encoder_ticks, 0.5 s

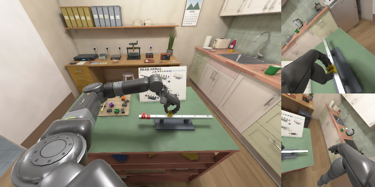R joints 130 28 -71 81 -92 109 -128, 445 -130 519, 0 0 -100, 100 0 0, 96, tips 15 -12 123, 21 106 124, 4 106 125, -13 107 122, -28 104 102. L joints 74 52 -69 107 79 -63 3, 483 156 121, 0 0 -100, -65 76 0, 22, tips 15 -27 124, 23 -63 126, 7 -64 125, -10 -42 56, -22 -42 51. Torso joints 310. Base. Head 38 36. Camera 75 55 555, 62 50 -61, 62 -79 -2
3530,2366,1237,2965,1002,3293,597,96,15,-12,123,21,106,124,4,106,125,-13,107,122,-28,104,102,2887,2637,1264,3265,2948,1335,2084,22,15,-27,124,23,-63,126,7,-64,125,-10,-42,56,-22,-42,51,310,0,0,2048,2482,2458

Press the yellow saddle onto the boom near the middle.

3530,2367,1237,2965,1002,3293,596,96,15,-12,123,21,106,124,4,106,125,-13,107,122,-28,104,102,2853,2639,1256,3263,2928,1370,2071,7,17,-44,120,23,-54,123,6,-57,122,-11,-42,57,-21,-42,51,310,0,0,2048,2481,2458
